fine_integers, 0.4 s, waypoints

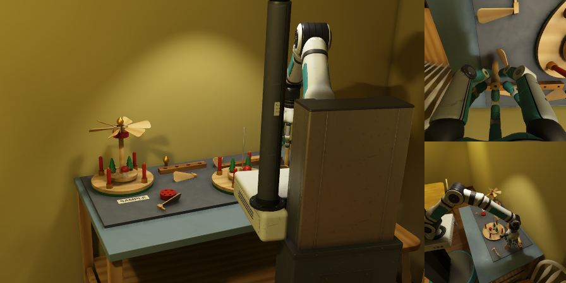R 647 -138 132, 0 0 -100, 69 72 0, 32, tips 0 -23 147, 22 -7 147, 14 19 147, -14 20 146, -24 -8 146. Base. Camera -1111 563 772, 92 -20 -33, -21 -98 2
64669,-13845,13150,-11647,-29162,-6,3170,0,-2327,14651,2232,-712,14682,1384,1906,14664,-1422,2022,14644,-2372,-773,14618,0,0,0

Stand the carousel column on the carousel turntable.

64713,-13882,12347,-11662,-29187,-14,1721,0,-1505,14653,1345,-451,14694,915,1273,14673,-1015,1394,14650,-1759,-614,14624,1,-10,1
